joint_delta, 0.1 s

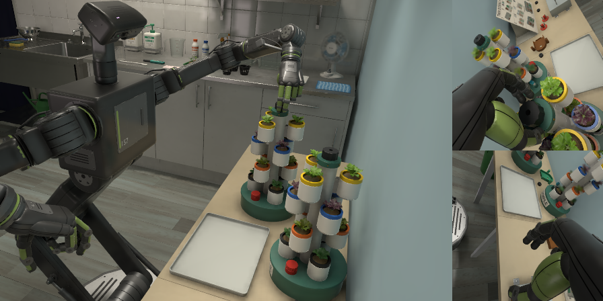R joints 114 118 -88 114 122 -97 -54, 222 -451 262, 0 -1 -100, 51 86 -1, 66, tips 15 6 124, 24 87 126, 6 87 126, -10 40 66, -22 39 60. L joints 118 51 -95 76 130 -86 -43, 492 245 391, -3 2 -100, -27 96 3, 46, tips 15 -16 125, 24 -78 126, 7 -77 125, -10 -40 66, -22 -39 59. Torso joints 383. Base. Camera 658 -814 734, -28 86 -44, 94 33 6

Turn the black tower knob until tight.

R500499501500500499500499t500500500i500500500m500500500r500500500l500500500 L557552457623389611784501t500500500i500499500m500500500r500500500l500500499 B500500500
